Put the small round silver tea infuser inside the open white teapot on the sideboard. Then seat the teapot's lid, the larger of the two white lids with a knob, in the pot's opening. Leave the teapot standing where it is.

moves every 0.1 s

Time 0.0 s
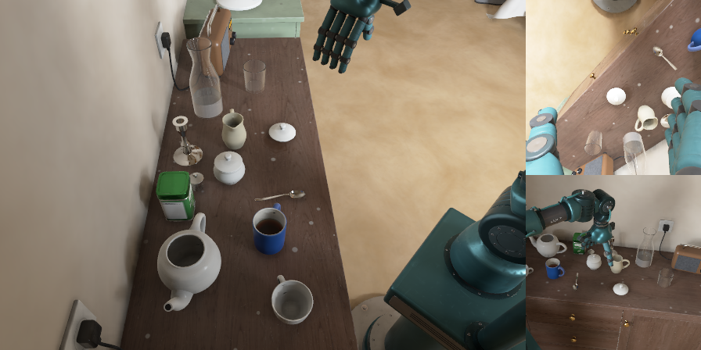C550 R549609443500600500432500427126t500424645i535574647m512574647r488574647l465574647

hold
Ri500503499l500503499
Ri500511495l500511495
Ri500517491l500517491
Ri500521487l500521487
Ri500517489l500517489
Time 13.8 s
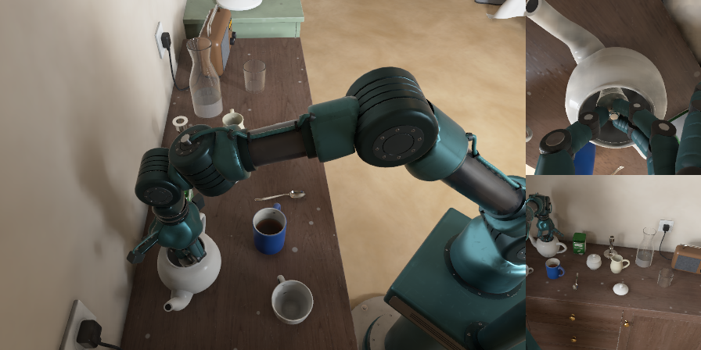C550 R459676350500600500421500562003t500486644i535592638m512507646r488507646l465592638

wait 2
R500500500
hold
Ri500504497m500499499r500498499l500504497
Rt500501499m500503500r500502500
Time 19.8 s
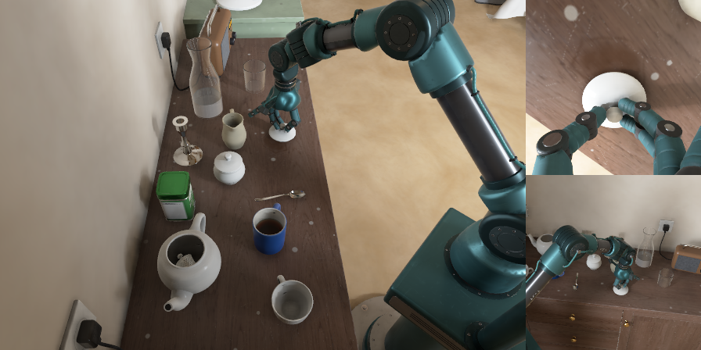C550 R516693470500600500421500562013t500483645i535603629m512513647r488514646l465603629

Rt500499500m500500499
Rt500501500m500498499r500500499
Rt500507498i500498501m500494499r500498499l500498502
Rt500510497i500494505m500492498r500496498l500494505
Ri500494505r500494498
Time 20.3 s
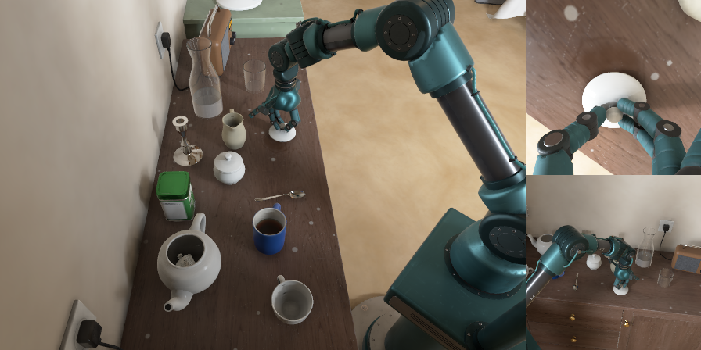C550 R516693470500600500421500562011t500483645i535599632m512512647r488513646l465600632

Ri500494505m500492497l500494505
Rt500509496i500494505l500494505
Ri500493505l500494505
Ri500493504l500493505
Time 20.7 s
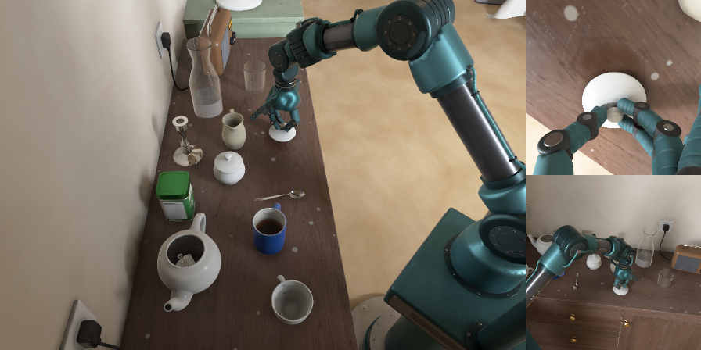C550 R516693470500600500421500562011t500484644i535592638m512512647r488512646l465593637

Rt500509496i500493504r500494498
R500499500i500493504m500491497
R500496500i500493504l500497502
R500488500t500510497i500493504l500497502
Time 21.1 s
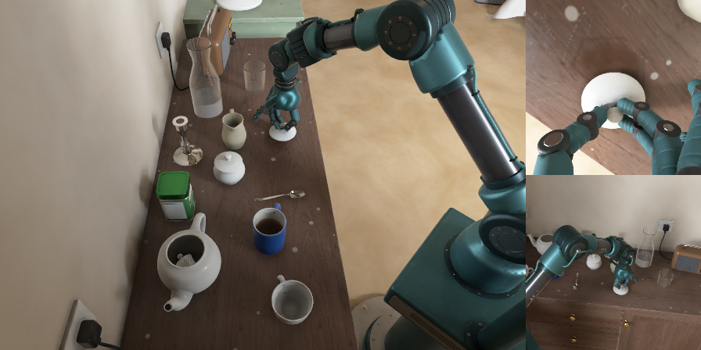C550 R516692470500600500421500562010t500484644i535584642m512512647r488513646l465588640

R500478499t500510496i500493503r500493497
R498464497
R495452492m500490496
R491447481t500511496i500499501r500492497
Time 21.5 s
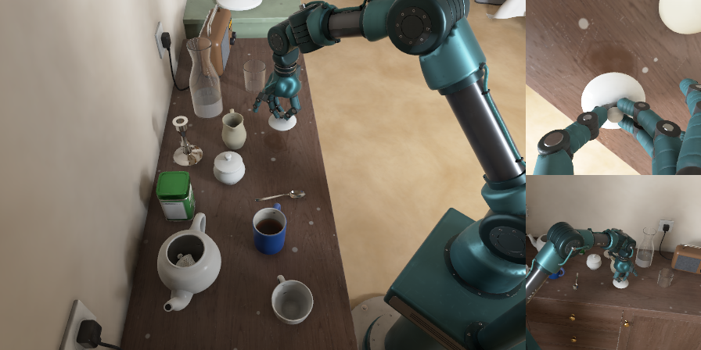C550 R515678468500600500421500562010t500484644i535578645m512512647r488512646l465586642

R486451470501500500500m500489496
R480463459
R477473451
R475483446
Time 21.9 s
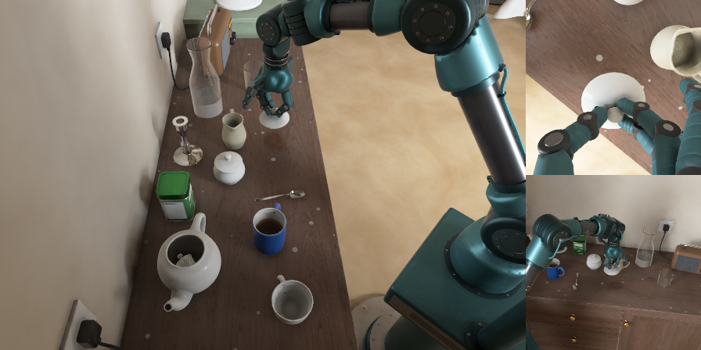C550 R508664452500600501421499562010t500484644i535578645m512512647r488512646l465586642

R474487444500500501500
R473491443
R473491444
R473492444
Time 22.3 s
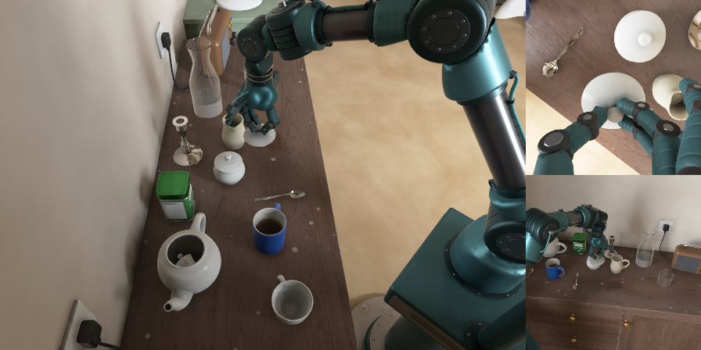C550 R497660430499600501422498562010t500484644i535578645m512512647r488512646l465586642

R474491444500500501500
R474491444
R474491444
R473492443
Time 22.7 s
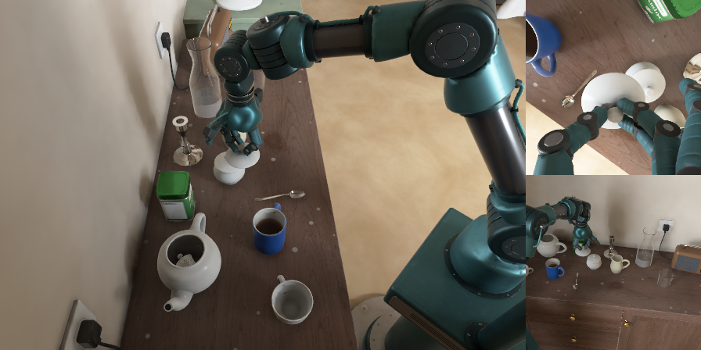C550 R488657411498600502422497562010t500484644i535578645m512512647r488512646l465586642

R473492444
R473491444500500501500
R473491444
R474491444
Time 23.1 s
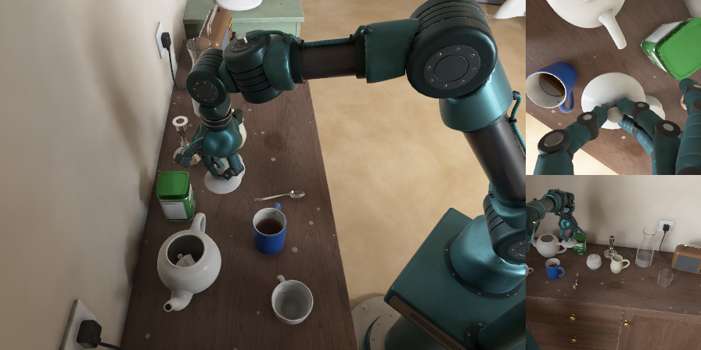C550 R476653387498600502422497562010t500484644i535578645m512512647r488512646l465586642

R473492443
R473492443500500501500
R473493443
R474495445
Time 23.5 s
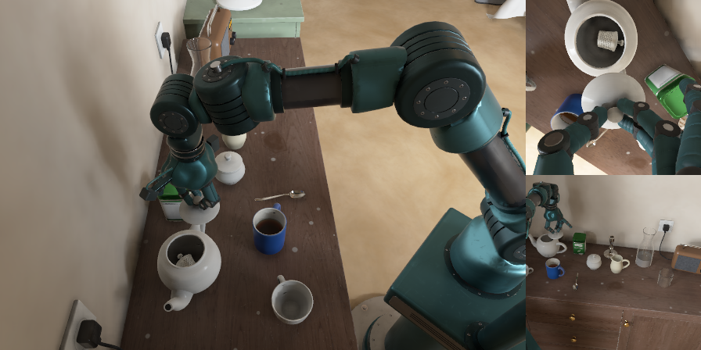C550 R466650364497600503422496562010t500484644i535578645m512512647r488512646l465586642

R476500449
R482508461
R488514475
R494511490
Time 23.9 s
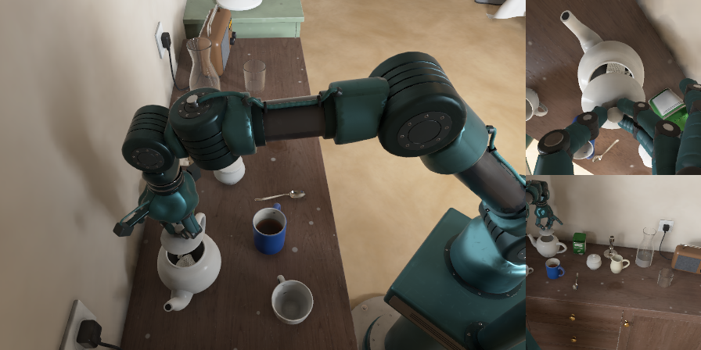C550 R459654351497600502422496562010t500484644i535578645m512512647r488512646l465586642

R498505497
hold
hold
R500501500
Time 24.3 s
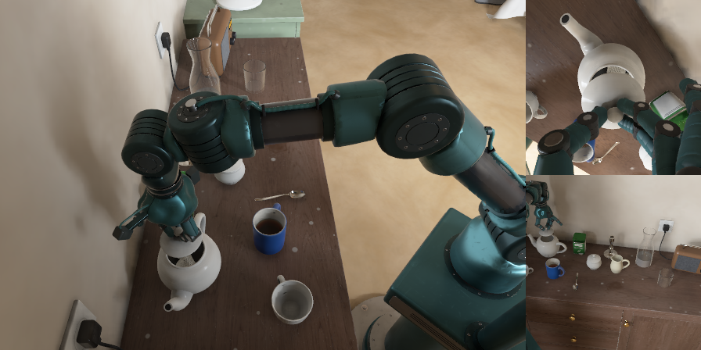C550 R459654350497600502422496562010t500484644i535578645m512512647r488512646l465586642

R500509500
R500518500
R500523500
R501521500
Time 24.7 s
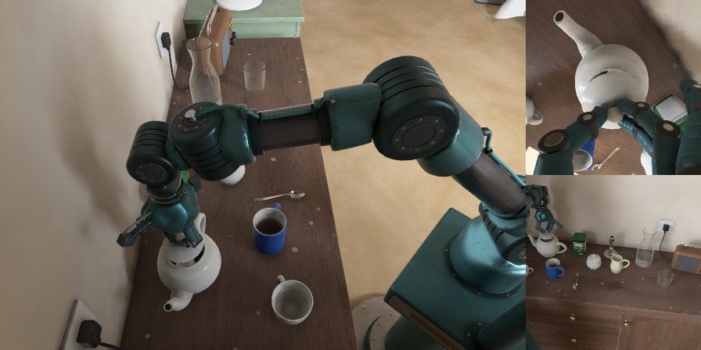C550 R459661350497600502422496562010t500484644i535578645m512512647r488512646l465586642

R501518500
R500515500
R500511500
R500508500
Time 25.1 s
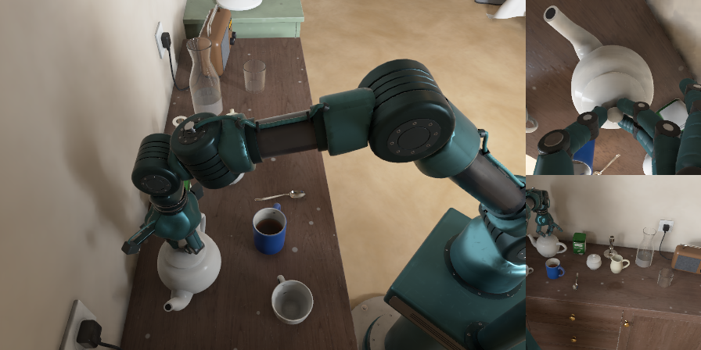C550 R459666350497600502422496562010t500484644i535578645m512512647r488512646l465586642

hold
hold
R500500500500500500500
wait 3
Rt500509497m500491497r500493498
Rt500504499m500496499r500497499
Rt500499500m500501500r500501500
hold
Rt500499500r500501500
Rt500499500m500501500
Rt500498500m500502500r500502500
Rt500493500i500506497m500508500r500507500l500504497
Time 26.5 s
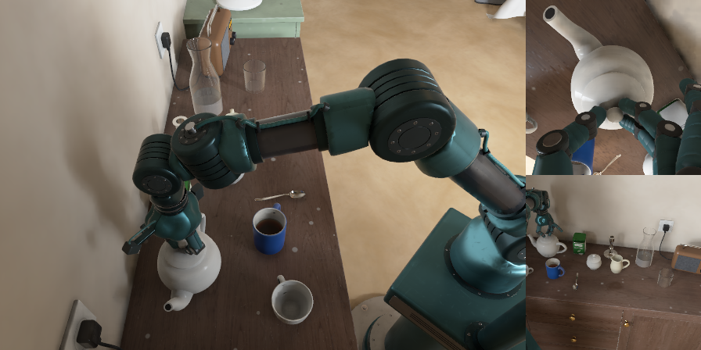C550 R459666350496600502422496562014t500482645i535578645m512514647r488514646l465586642

Rt500489500i500514492m500513499r500512500l500509494
Rt500489500i500516491m500512499r500512500l500512491
Rt500493500i500515490r500508500
Ri500512491m500503500l500508494
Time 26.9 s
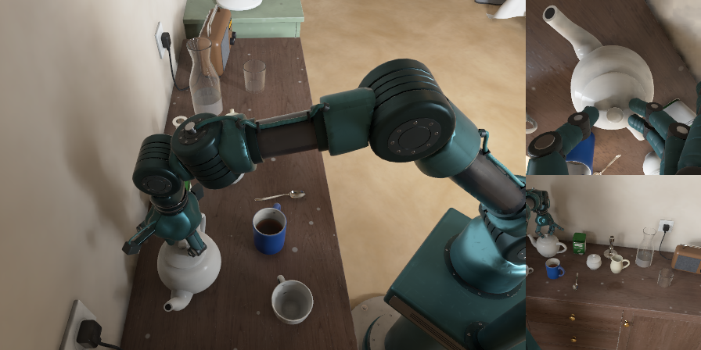C550 R459666350496600502422496562035t500473645i535593637m512526646r488526646l465595635

Ri500509493r500501500
R500492500i500506495l500507494
R501483500
R503468500500500499500i500501499
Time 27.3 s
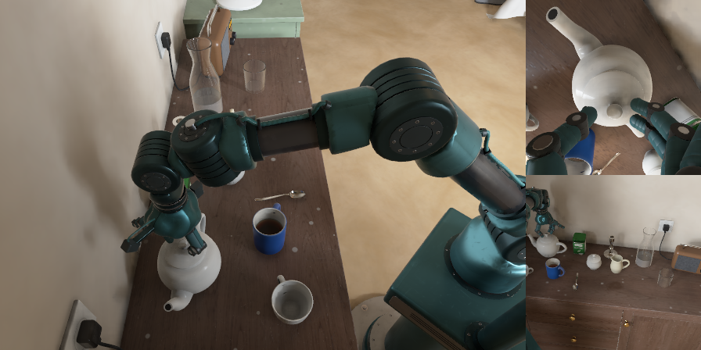C550 R459663350496600502422496562038t500471645i535602630m512527646r488527647l465603629

R506458500499500498500
R511450500499500498500
R517451501499500498500
R518461500499500498500
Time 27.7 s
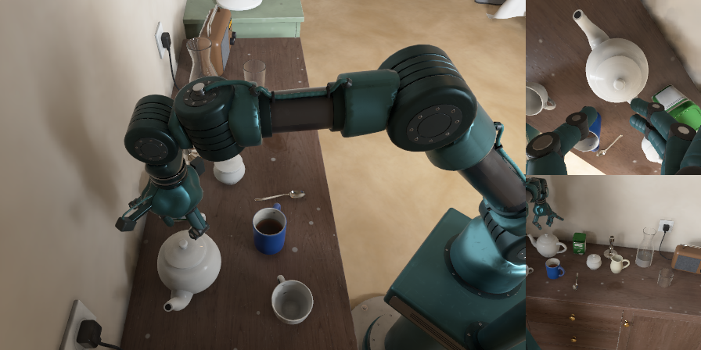C550 R462648350498600501422498562038t500471645i535602629m512527646r488527647l465603629

R516471501
R510484500499500499500
hold
R501499500
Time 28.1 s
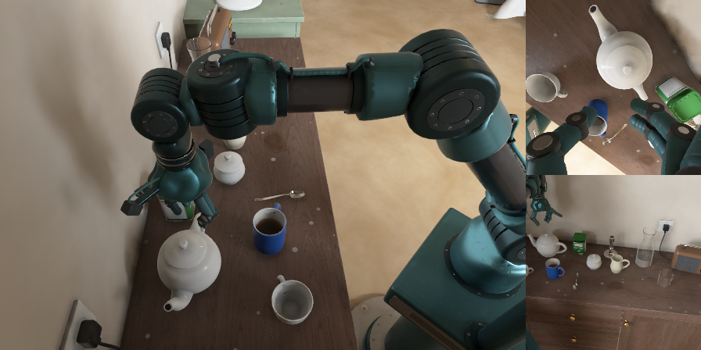C550 R468638350500600500422500562038t500471645i535603629m512527646r488527647l465603629

hold
hold
hold
hold
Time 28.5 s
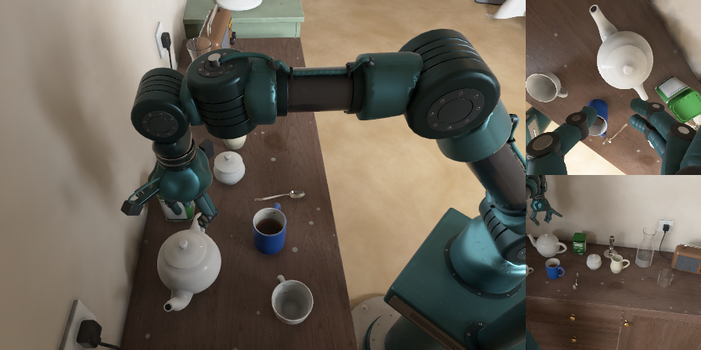C550 R468638350500600500422500562038t500471645i535603629m512527646r488527647l465603629

hold
hold
hold
hold
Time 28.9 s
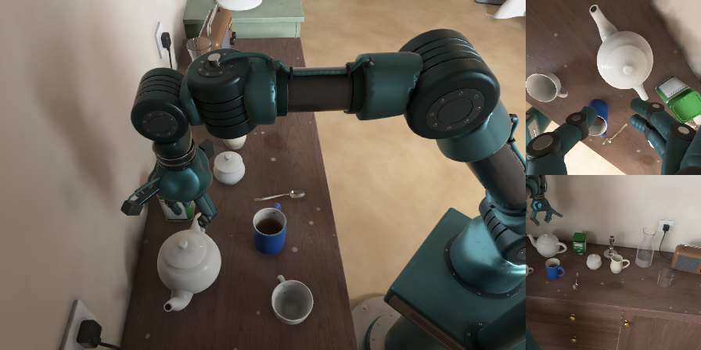C550 R468638350500600500422500562038t500471645i535603629m512527646r488527647l465603629

done
